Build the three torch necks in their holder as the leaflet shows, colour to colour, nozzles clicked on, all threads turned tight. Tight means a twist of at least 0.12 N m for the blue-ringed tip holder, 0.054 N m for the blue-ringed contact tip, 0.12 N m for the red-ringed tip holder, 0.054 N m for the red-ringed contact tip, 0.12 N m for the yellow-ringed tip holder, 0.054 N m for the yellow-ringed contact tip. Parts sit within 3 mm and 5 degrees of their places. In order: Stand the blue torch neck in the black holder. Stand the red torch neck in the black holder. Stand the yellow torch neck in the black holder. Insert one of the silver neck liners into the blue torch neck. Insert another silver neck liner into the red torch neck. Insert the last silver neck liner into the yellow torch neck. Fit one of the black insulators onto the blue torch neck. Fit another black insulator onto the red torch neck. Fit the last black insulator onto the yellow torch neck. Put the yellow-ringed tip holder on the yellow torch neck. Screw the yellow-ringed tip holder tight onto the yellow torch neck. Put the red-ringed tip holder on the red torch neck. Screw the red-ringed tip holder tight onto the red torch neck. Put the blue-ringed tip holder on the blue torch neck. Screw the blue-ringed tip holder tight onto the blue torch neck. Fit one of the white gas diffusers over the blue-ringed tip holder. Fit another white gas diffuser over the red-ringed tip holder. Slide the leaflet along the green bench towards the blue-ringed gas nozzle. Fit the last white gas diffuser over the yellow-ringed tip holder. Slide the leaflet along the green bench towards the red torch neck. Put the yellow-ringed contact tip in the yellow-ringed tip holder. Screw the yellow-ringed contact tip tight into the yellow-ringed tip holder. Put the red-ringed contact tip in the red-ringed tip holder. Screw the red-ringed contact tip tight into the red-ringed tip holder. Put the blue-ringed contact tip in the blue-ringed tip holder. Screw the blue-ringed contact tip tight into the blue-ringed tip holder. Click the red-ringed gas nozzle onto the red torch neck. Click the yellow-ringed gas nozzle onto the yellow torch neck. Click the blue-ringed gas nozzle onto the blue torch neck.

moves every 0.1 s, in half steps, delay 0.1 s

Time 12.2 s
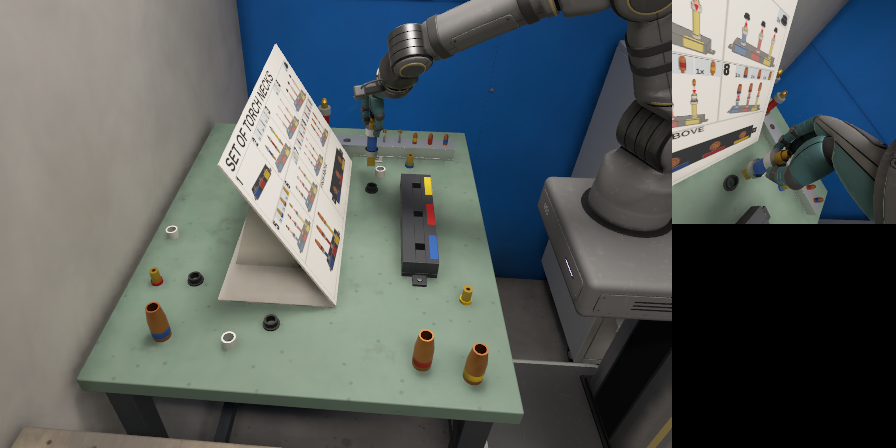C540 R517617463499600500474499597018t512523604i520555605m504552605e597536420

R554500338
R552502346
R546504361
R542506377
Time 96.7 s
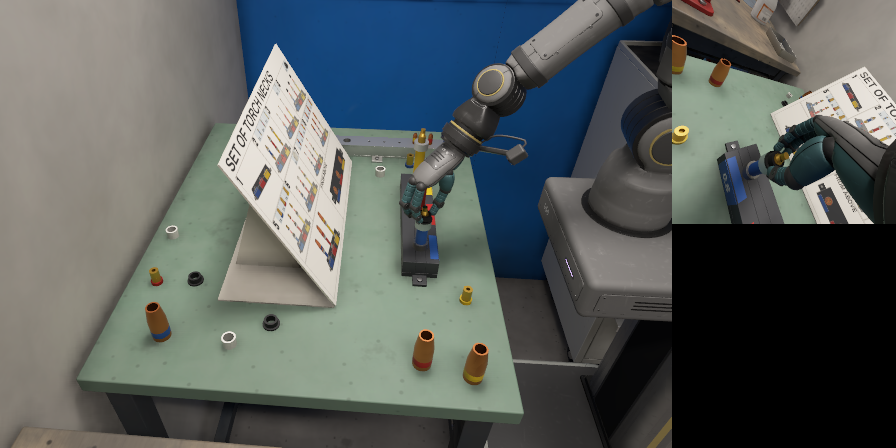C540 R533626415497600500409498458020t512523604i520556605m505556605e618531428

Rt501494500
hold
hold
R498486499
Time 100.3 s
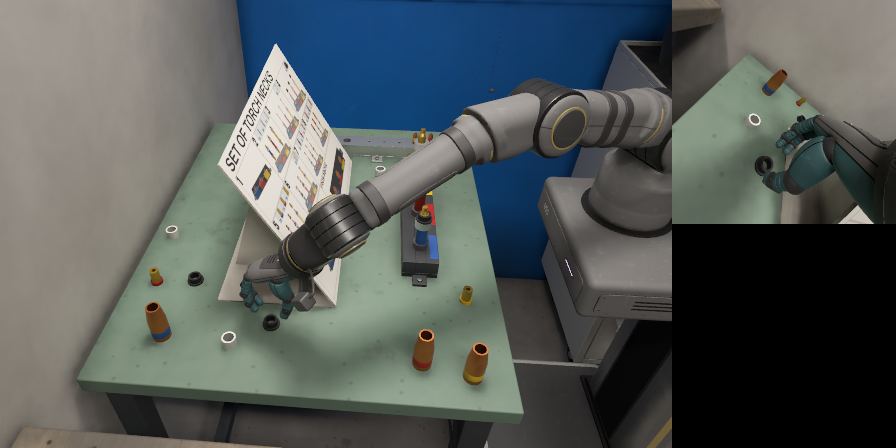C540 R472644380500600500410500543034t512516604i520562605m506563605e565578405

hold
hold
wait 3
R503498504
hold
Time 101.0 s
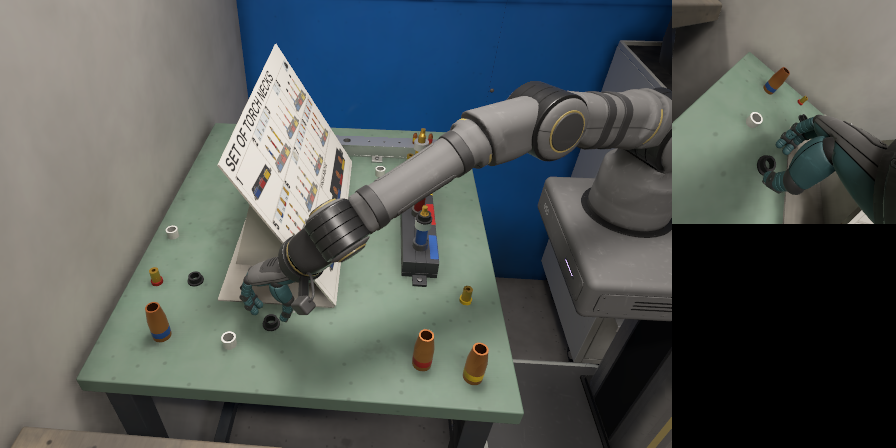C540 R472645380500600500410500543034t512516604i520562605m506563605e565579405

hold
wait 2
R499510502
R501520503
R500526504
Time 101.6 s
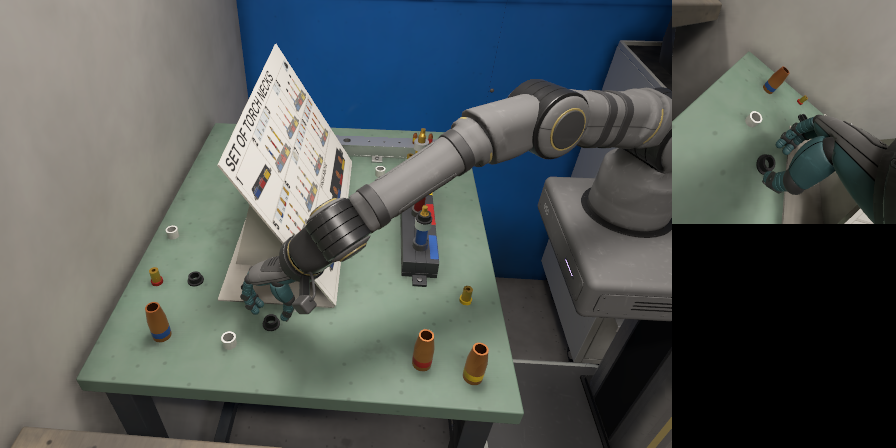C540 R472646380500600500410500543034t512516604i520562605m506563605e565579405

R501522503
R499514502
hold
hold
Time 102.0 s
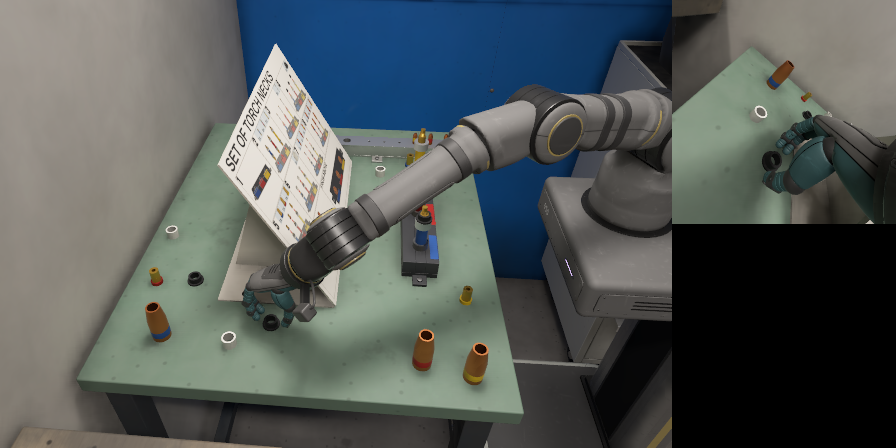C540 R472649380500600500410500543034t512516604i520562605m506563605e565580405

R501500503
hold
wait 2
Rt500504500i500496500m500495500
hold
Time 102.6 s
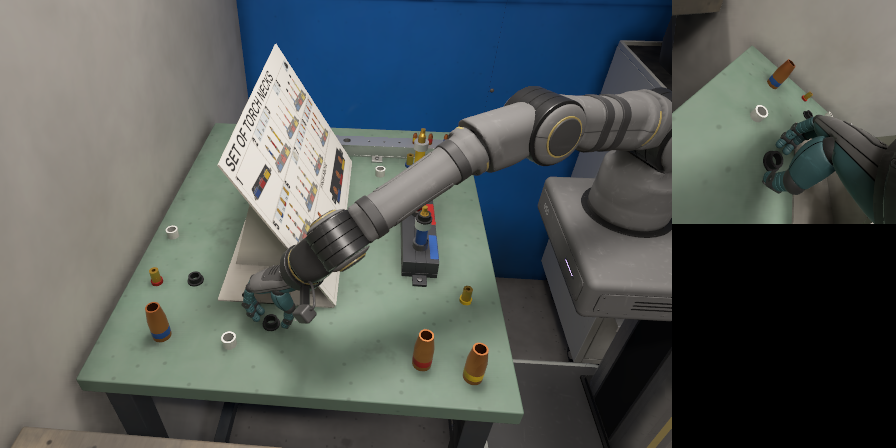C540 R472649381500600500410500543033t512517604i520562605m505562605e565580405

Rt500504500i500495500m500495500
Rt500503500i500495500m500495500
Rt500503500i500496500m500495500
Rt500503500i500495500m500495500
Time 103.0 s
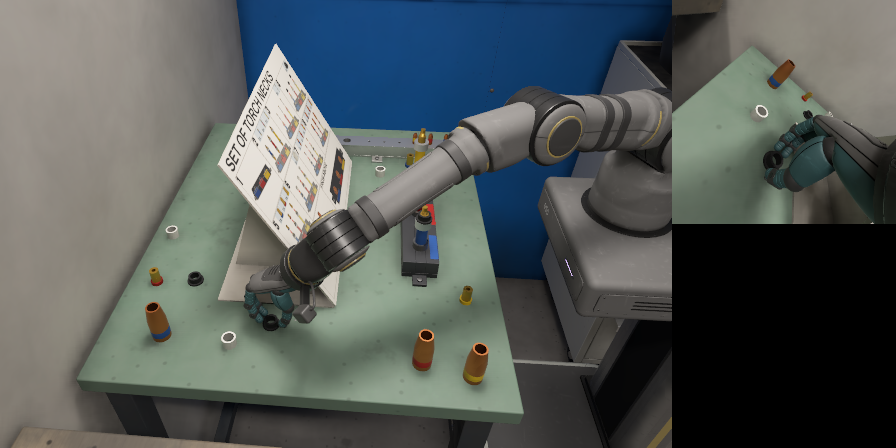C540 R472649381500600500410500543021t513522604i520555605m505555605e565580405

Rt500503500i500495500m500495500
Rt500503500i500495500m500495500
Rt500499500i500495500m500495500
Rt500502500i499499500m500499500
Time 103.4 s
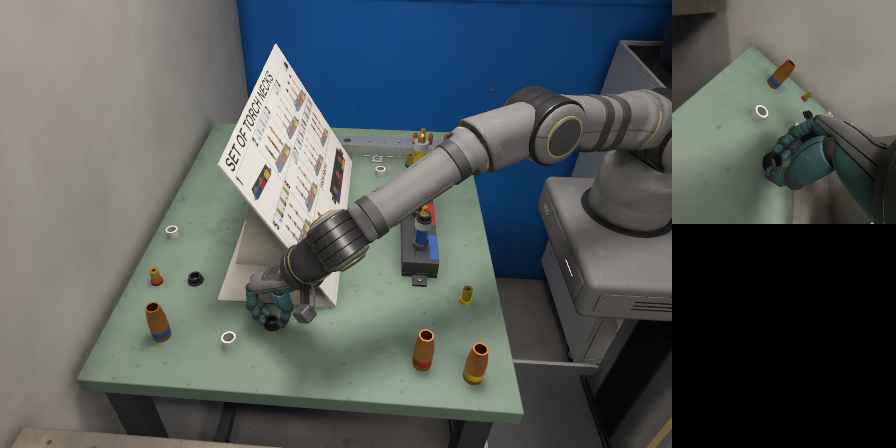C540 R472649381500600500410500543016t513521604i521550606m506550606e565580405

Rt501507499i499498499m500499499
Rt501510498
R501486503t501511498i499496499m500496499
R502464501t500509498m500495498
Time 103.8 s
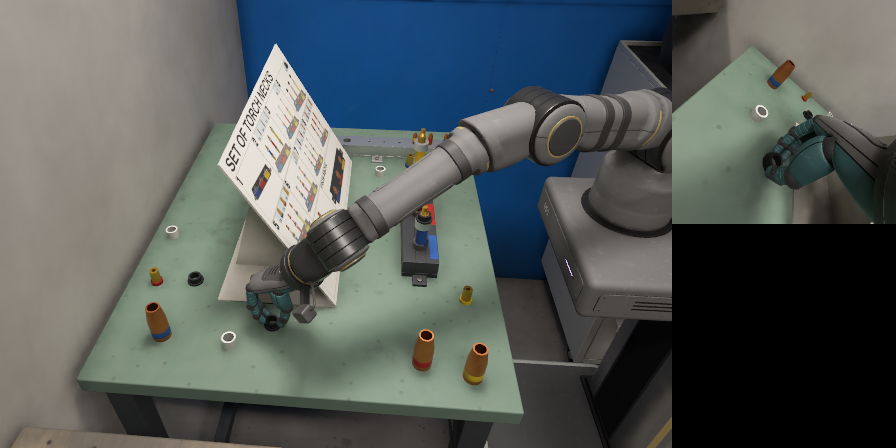C540 R472649381500600500410500543015t513524604i520552606m506551606e565580405

R507430499i499494498
R514396496
R530370491501506498500m499495498
R548352487501512498500
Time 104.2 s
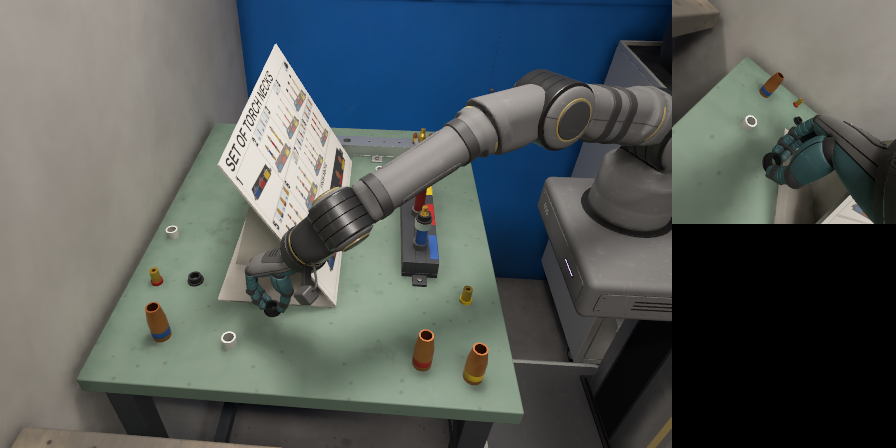C540 R474635380500600500410500543014t513524605i520551605m506551605e567572406

R570348488501520498500e550406504
R589352491500530500500e560404507
R604360502500538500500
R611370517500544500500
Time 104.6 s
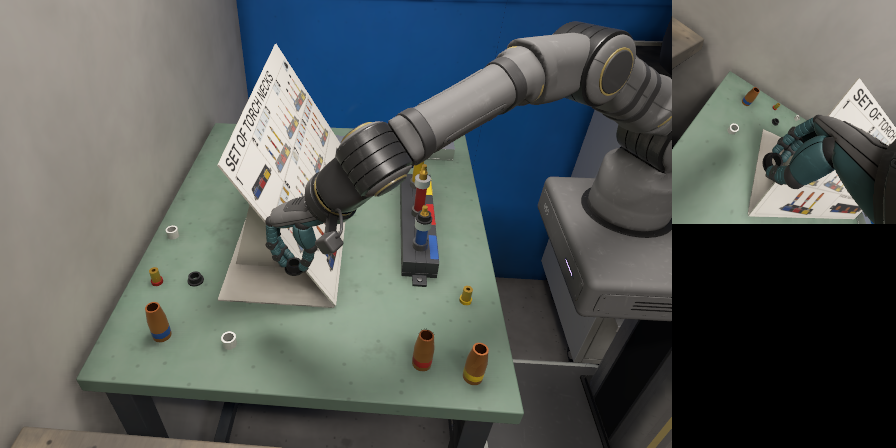C540 R486611378500600500417500556014t512524605i520551605m505550605e577556407

R616380543501544498500
R616394568501542498500i500496499
R611414597501534498500
R601434621
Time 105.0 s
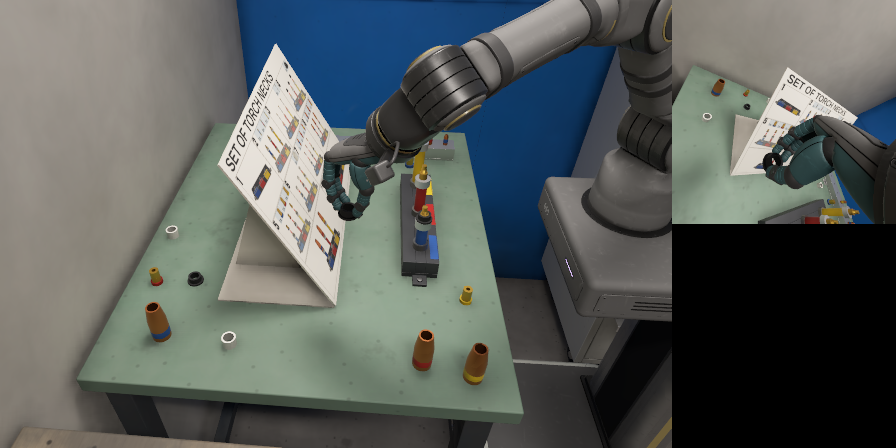C540 R505593386499600500432500573014t512524605i521551605m505550605e591541412

R589456642501504498500
R581476653501486498500
R571500657501468498500
R568520655501452498500
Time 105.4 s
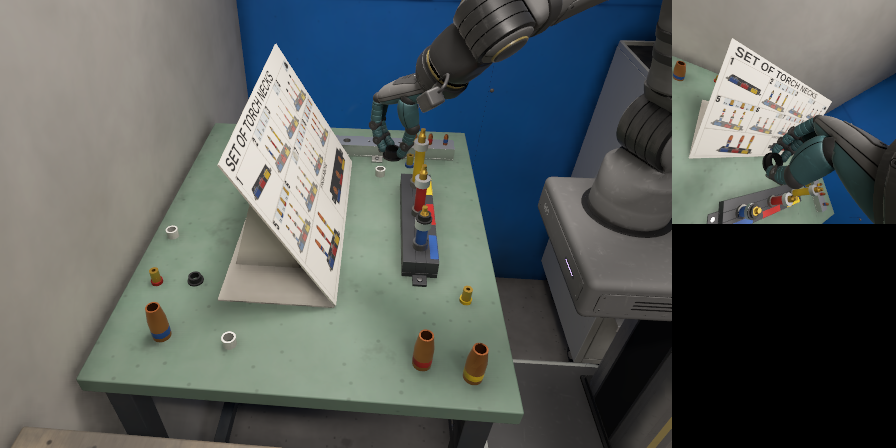C540 R519587410499600500429499570014t512524605i521551605m505550605e612531424

R563540644501440498500
R560554624501436498500
R554568598501440498500
R546576571501450498500
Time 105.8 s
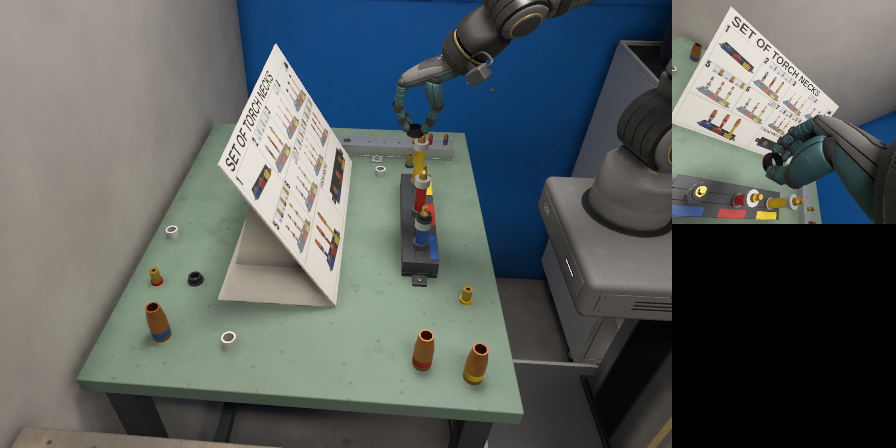C540 R531597433500600500408500539014t512524605i521551605m505550605e630530431

R536578547500464500500
R526574528500478500500
R515564515
R507548508
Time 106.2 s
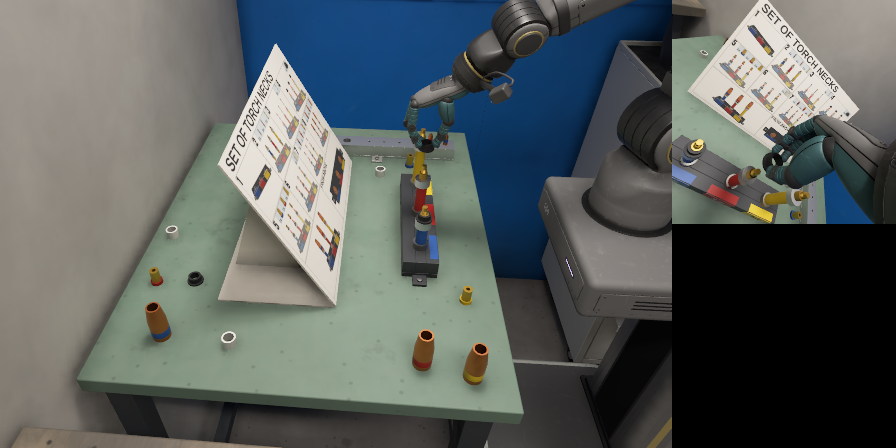C540 R535609437500600500404500526014t512524605i521551605m505550605e633531433

R503532504
R501518503
hold
hold
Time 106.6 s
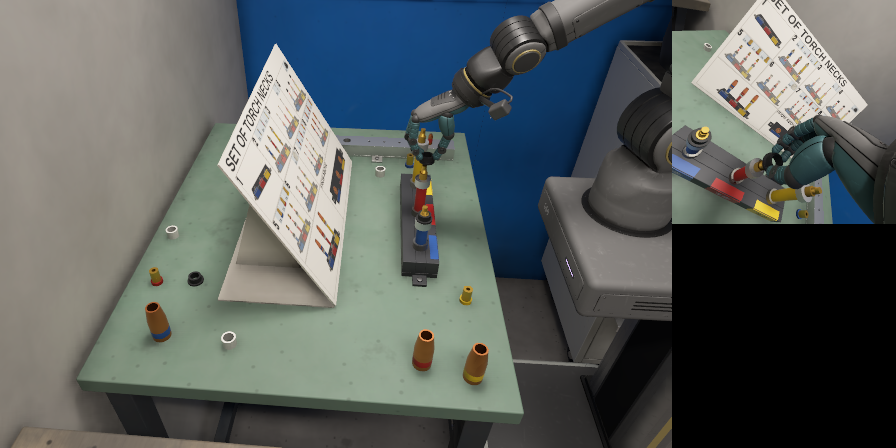C540 R535612438500600500404500526014t512524605i521551605m505550605e632531432

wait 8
R497502501
hold
hold
R498500499
hold
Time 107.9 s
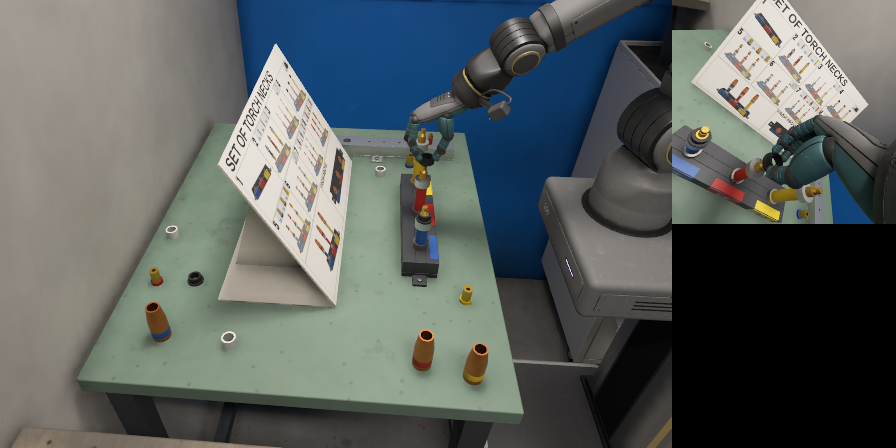C540 R535612438500600500404500526014t512524605i521551605m505550605e631530432

hold
hold
R495508502500500491500
R489516503499500481500
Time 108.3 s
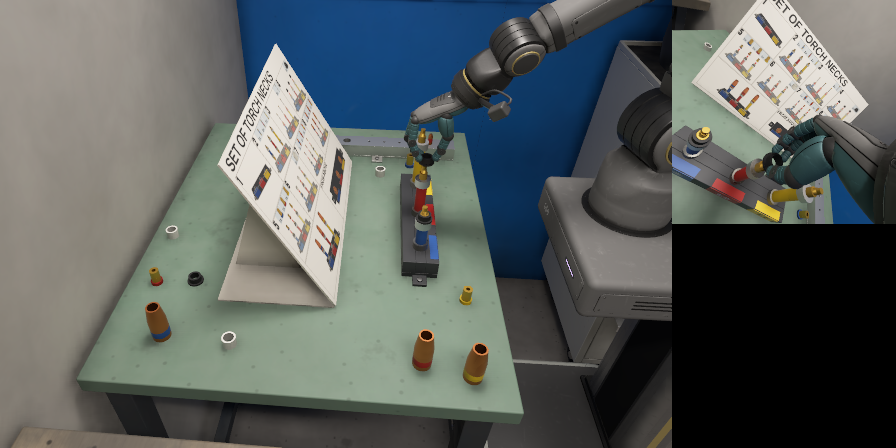C540 R535612437501600500404500526014t512524605i521551605m505550605e631530432

R485520503496498473500
R485520503495498472500
R489518503496500477500
R494518503497500485500
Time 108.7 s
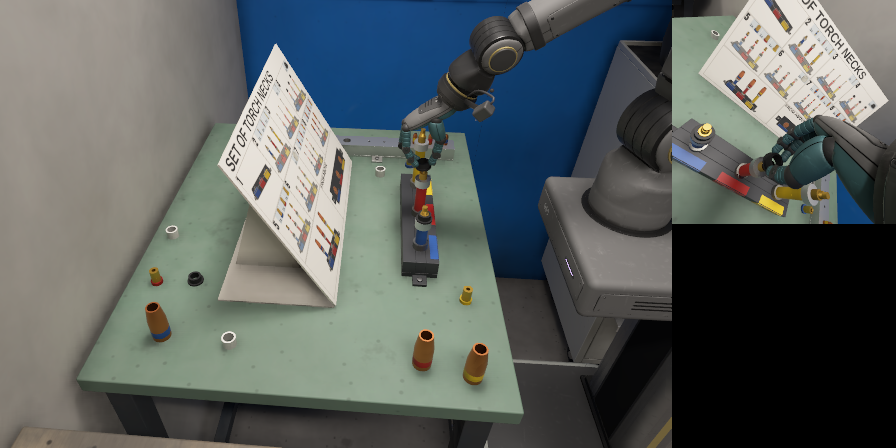C540 R533616438517599498405517526014t512524605i521551605m505550605e622530431

R496516503
R497512501
R500506500
R504504500
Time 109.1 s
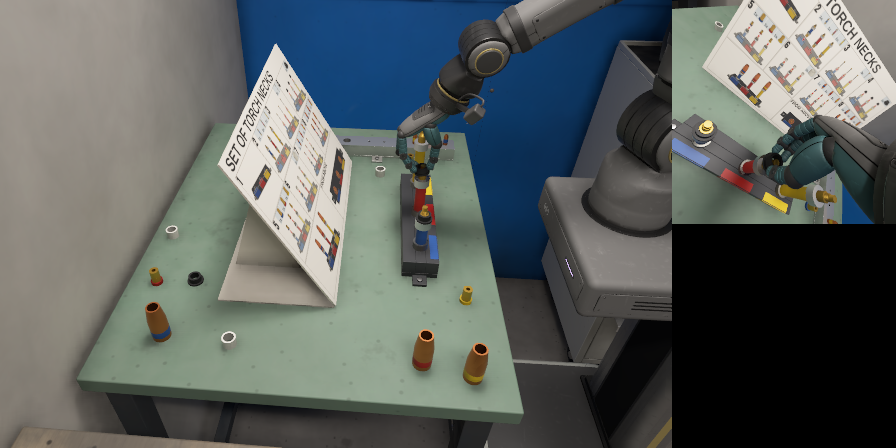C540 R533618438519598498405519526014t512524605i521551605m505550605e619530430

R507502499501500503500
R510502499502500505500
R510502499503500511500
R509504500505500516500t502509498i498495499m500497499
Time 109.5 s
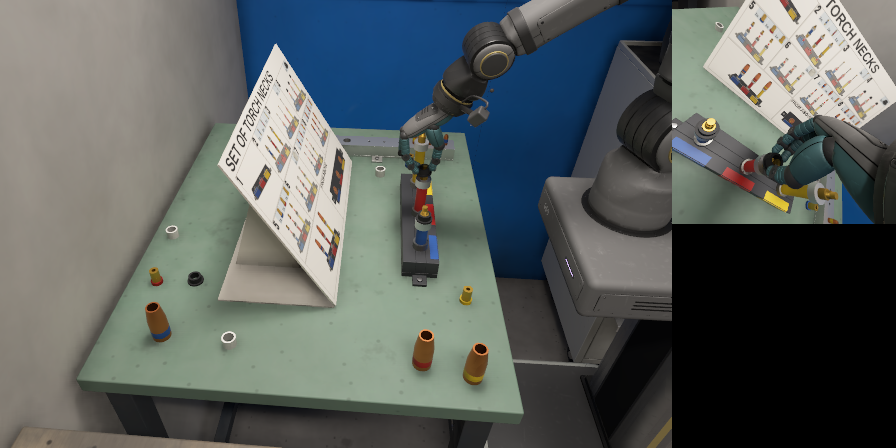C540 R535618438515599499405515526014t512524605i521551605m505550605e621530431

R506504501506500522500
R504504500506500526500
R501506498505500523500
R498508499504500518500
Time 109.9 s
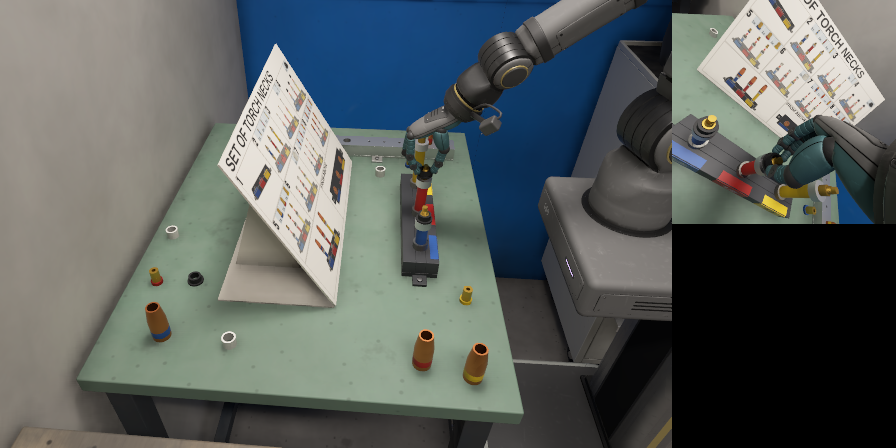C540 R535619438503600502404502526014t513524605i520551606m505551606e626530431

R496510500
R496510503
R497508501t500509497
hold
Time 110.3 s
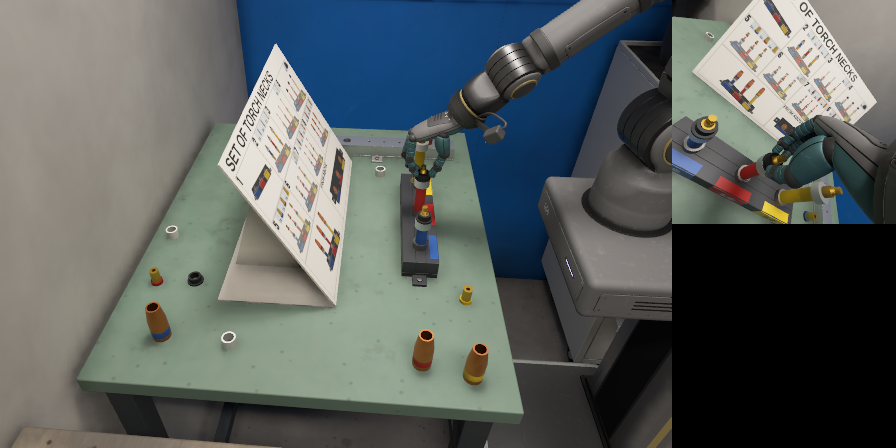C540 R535621438499600503404498526014t513524604i520551606m505551606e626530430

hold
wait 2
Rt500504499i500497499m500498499
Rt500500501i500500501m500499500
Rt500499500i500501500m500501500
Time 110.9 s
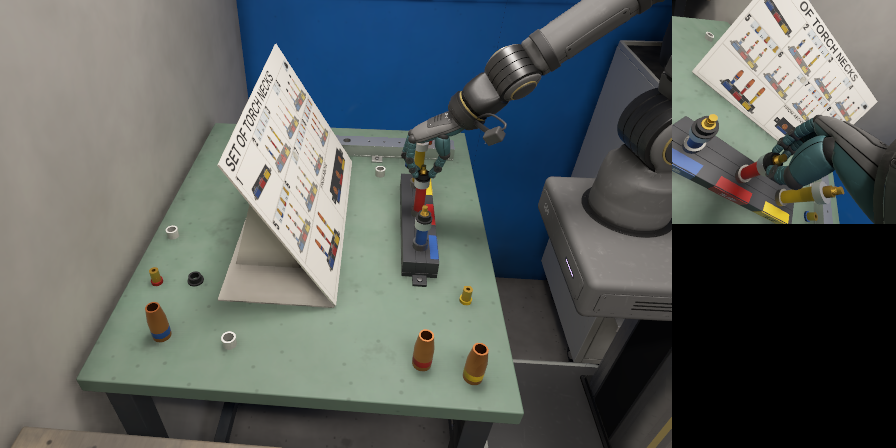C540 R535621437499600503404498526016t513523605i520552607m505551606e626530430

Rt500499500i500502500m500502500
Rt500498499i500503499m500503500
Rt500497500i500503500m500503500
Rt500492500i500511500m500510500
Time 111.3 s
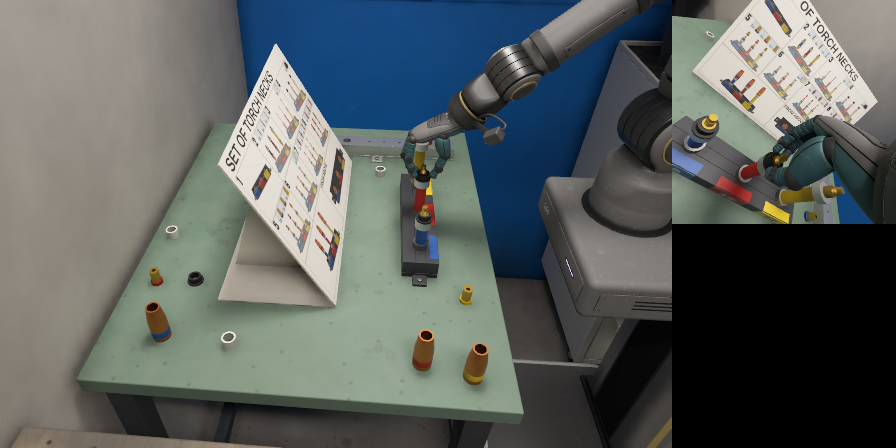C540 R535621437499600503404498526020t513521604i520554606m505554606e626530430

Rt500494501i500509500
Rt500497500
Ri500502499
hold
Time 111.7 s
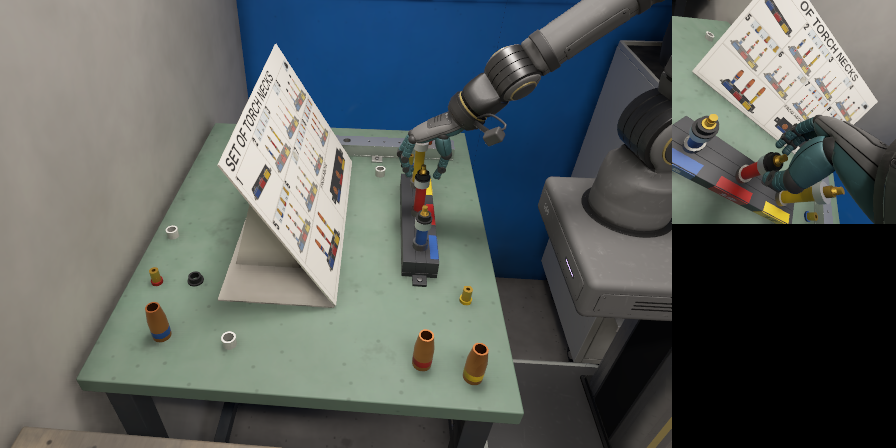C540 R535621437499600503404498526034t513516604i520563605m505562606e626530430

hold
R499492502
R499480502
R499466502
R499458502
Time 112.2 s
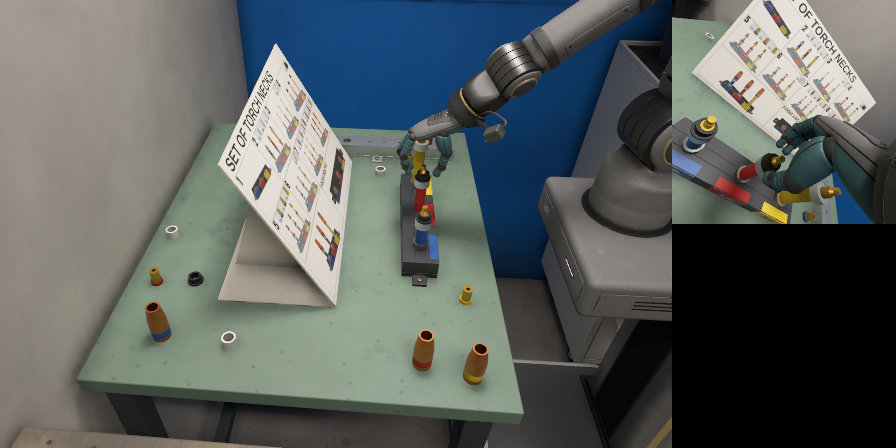C540 R534617438499600503404498526034t513516604i520563605m505562606e627530431

R499458502
R498466499
R499476502
hold
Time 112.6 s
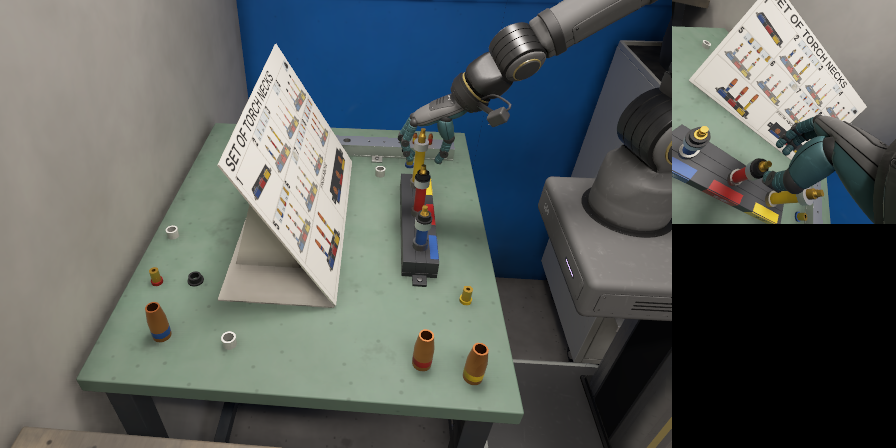C540 R535612437499600503404498526034t513516604i520563605m505562606e631530432

R499494502
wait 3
Rt500499500i500501500m500500499
Rt500493501i499508501m499492496
Rt500484501i496517501m499478481
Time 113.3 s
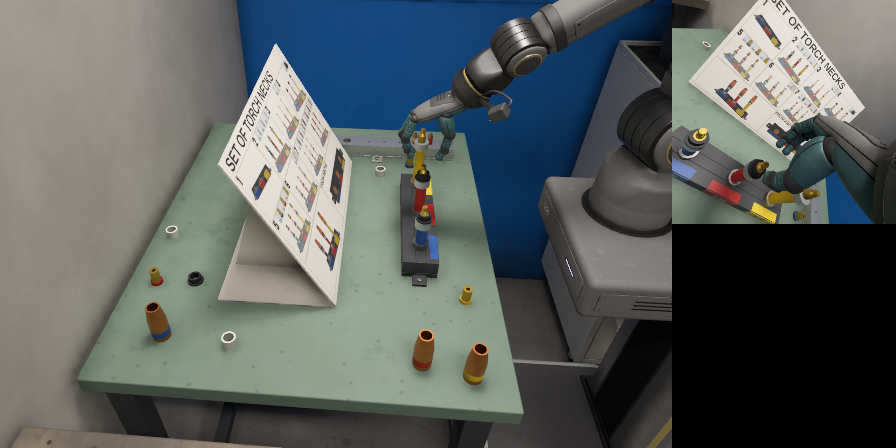C540 R535612438499600503404498526036t513515605i520565605m505561604e632530432

Rt500478499i496522499m500477468
Rt500480498i495518498m501484465
Rt500487498i496510498m501494479
Rm500499489
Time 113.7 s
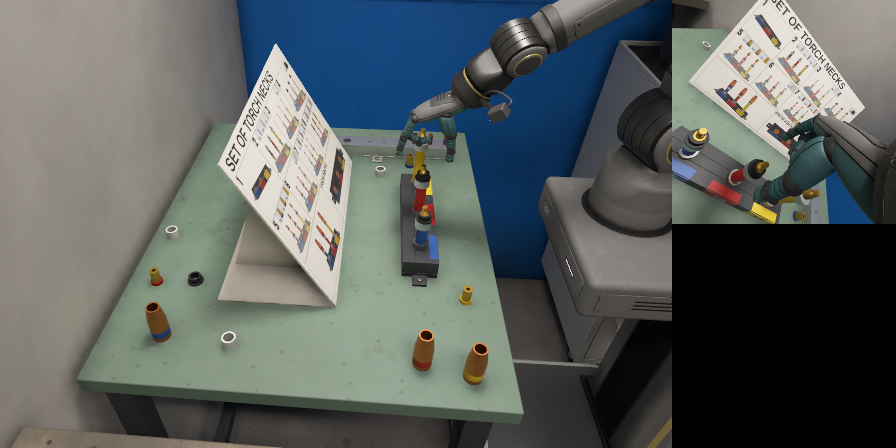C540 R535612438499600503404498526056t513493604i515587605m505537570e632530432

Rm500500495
hold
B500504500
B500517500
